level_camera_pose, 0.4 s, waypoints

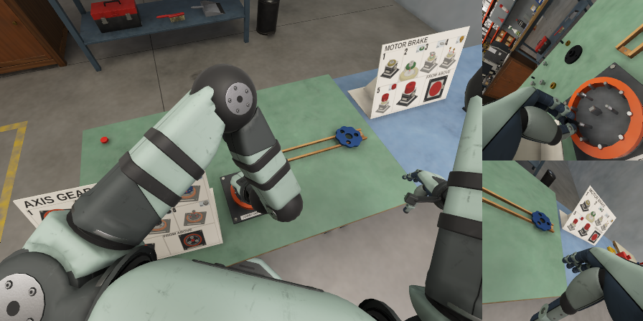R 446 544 211, -1 100 0, 37 0 93, 81, tips 13 -10 103, 18 89 104, 3 90 105, -11 90 102. L 10 626 252, 0 100 0, 54 0 -84, 3, tips 12 -30 104, 20 -46 106, 6 -47 105, -8 -36 47. Base. Head 12 60. Camera 717, 0 87 50, 100 0 0
R611636303499600500537500593081t500500500i500500500m500500500r500500500 L502656313500600500554500416003t500500500i500500500m500500500r500500500 B500500500 E500500

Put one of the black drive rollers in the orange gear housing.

L502658313500600500554500416000t500492497i498504498m500504498 B501499500
